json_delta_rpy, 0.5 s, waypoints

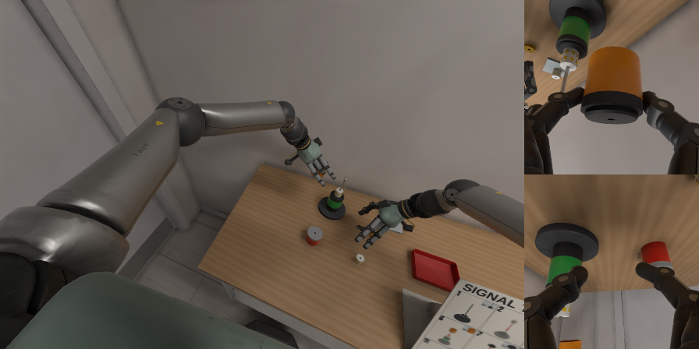R 608 -217 114, 6 57 -82, -100 10 0, 47, tips 0 -33 144, 23 100 131, 0 32 146, -23 102 129. L 734 -18 227, 28 -51 -82, 87 49 0, 51, tips 0 37 145, 23 -84 142, 0 -32 146, -23 -77 145. Base. Camera 133 24 780, 64 21 -74, 31 -95 0

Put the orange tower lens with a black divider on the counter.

{"right": {"position": {"x": 66.0, "y": 33.6, "z": 32.4}, "rotation": {"roll": 0.3, "pitch": 0.1, "yaw": -15.5}, "grip": 0.38, "thumb": {"thumb_x": 0.0, "thumb_y": -0.3, "thumb_z": 0.0}, "index": {"index_x": 0.0, "index_y": 2.8, "index_z": -2.7}, "middle": {"middle_x": 0.0, "middle_y": 0.8, "middle_z": 0.0}, "ring": {"ring_x": 0.0, "ring_y": -0.3, "ring_z": 0.1}}, "left": {"position": {"x": 8.4, "y": 23.8, "z": -129.0}, "rotation": {"roll": 0.1, "pitch": -0.1, "yaw": 11.0}, "grip": 0.29, "thumb": {"thumb_x": 0.0, "thumb_y": -19.7, "thumb_z": -4.8}, "index": {"index_x": 0.0, "index_y": 5.1, "index_z": 2.6}, "middle": {"middle_x": 0.0, "middle_y": 31.8, "middle_z": -10.9}, "ring": {"ring_x": 0.0, "ring_y": -0.8, "ring_z": -0.1}}, "base": {"forward": 0.0, "left": 0.1, "turn_left": 0.0}}
